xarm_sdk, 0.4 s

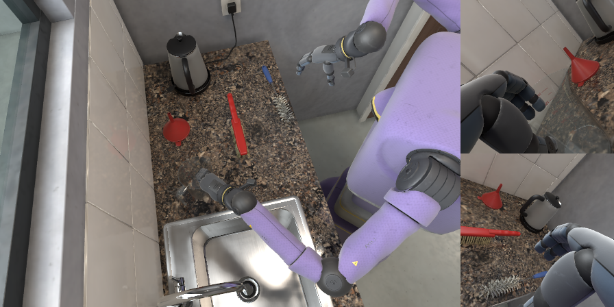R 410 59 1252, 0 0 -100, 100 0 0, 83, tips 17 -11 104, 26 92 107, 7 92 107. L 558 467 1045, 42 -2 -91, -91 4 -42, 35, tips 17 -16 105, 26 -67 107, 7 -67 107. Camera 248 679 1971, 30 -33 -90, -83 -55 -7
right.set_servo_cartesian([410.1, 59.5, 1251.9, -180.0, 0.0, 90.0])
right.set_gripper_position(850)
right.move_thumb(16.7, -10.8, 104.2)
right.move_index(26.3, 91.8, 106.6)
right.move_middle(7.2, 91.8, 106.6)
left.set_servo_cartesian([557.5, 467.5, 1045.3, -155.4, 0.2, -92.7])
left.set_gripper_position(360)
left.move_thumb(17.1, -16.4, 105.5)
left.move_index(26.3, -67.0, 106.5)
left.move_middle(7.2, -67.1, 106.5)

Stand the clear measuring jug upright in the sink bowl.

right.set_servo_cartesian([409.9, 59.5, 1252.0, -180.0, 0.0, 90.0])
left.set_servo_cartesian([558.1, 467.3, 1026.4, -155.5, 0.2, -92.7])
left.set_gripper_position(248)
left.move_thumb(17.1, -17.4, 105.4)
left.move_index(26.3, -62.7, 106.5)
left.move_middle(7.2, -62.7, 106.5)
